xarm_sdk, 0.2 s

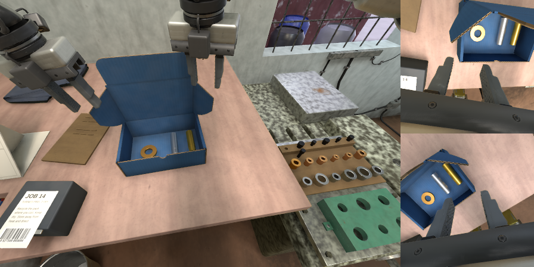R 447 -13 273, 12 -6 -99, -25 -97 3, 42. L 406 252 241, 10 -19 -98, 4 -98 19, 42. Base. Head 0 49. Camera 118 0 469, 66 0 -75, 0 -100 0
right.set_servo_cartesian([446.6, -12.9, 273.1, 178.5, -7.6, -14.0])
right.set_gripper_position(321)
left.set_servo_cartesian([405.6, 251.8, 241.1, 169.0, -5.3, 3.2])
left.set_gripper_position(325)
base.move(0.0, 0.0, 0.0)
head.move(0.0, 48.7)

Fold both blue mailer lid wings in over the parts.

right.set_servo_cartesian([459.0, -17.2, 261.0, 177.6, -9.7, 3.1])
left.set_servo_cartesian([421.7, 261.0, 238.2, 179.8, -10.3, -8.3])
base.move(0.0, -0.1, 0.0)
